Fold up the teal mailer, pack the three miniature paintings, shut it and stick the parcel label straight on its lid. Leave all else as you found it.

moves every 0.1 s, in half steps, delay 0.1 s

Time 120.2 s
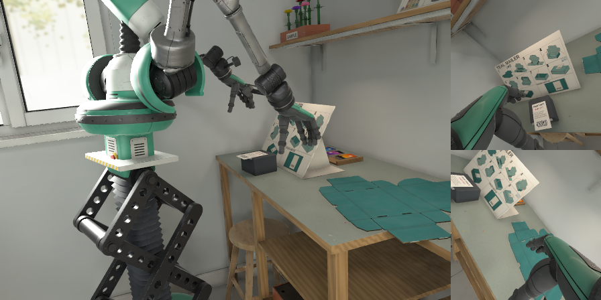C513 R543555480500600500575500566096t515488623i521606624m504606625r487607622l472604602e485444426 L510533567500600499425500434096t515512623i521394624m504394625r487393622l472396602e432493614

hold
B500499496
B500498487
B501496473
B502494459
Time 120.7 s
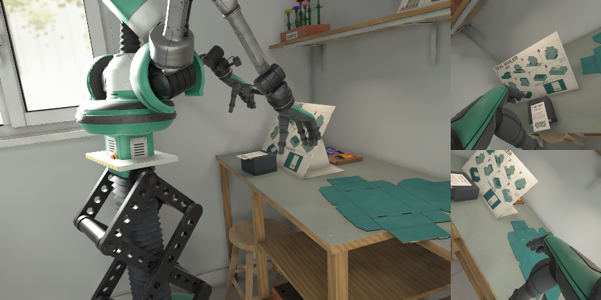C513 R543555475500600500578500563096t515488623i521606624m504606625r487607622l472604602e482444423 L513533564500600499423500437096t515512623i521394624m504394625r487393622l472396602e437493613

B502492446
B501490436
B501489427
L498498498 B502488421
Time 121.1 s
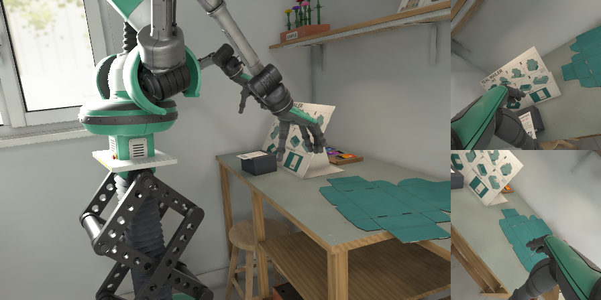C513 R540555456500600500586500551096t515488623i521606624m504606625r487607622l472604602e474444415 L523533548500600499414500448096t515512623i521394624m504394625r487393622l472396602e451493609

B502488418
B502487418
B502488421
B502489426
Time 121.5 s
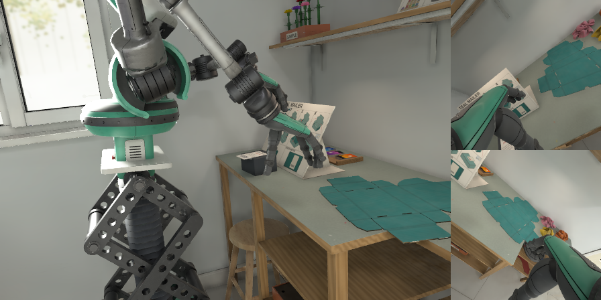C513 R528555424500600500596500528096t515488623i521606624m504606625r487607622l472604602e452444400 L534533518500600499404500471096t515512623i521394624m504394625r487393622l472396602e482493592

B502490434
B502491444
B501493456
B501496469
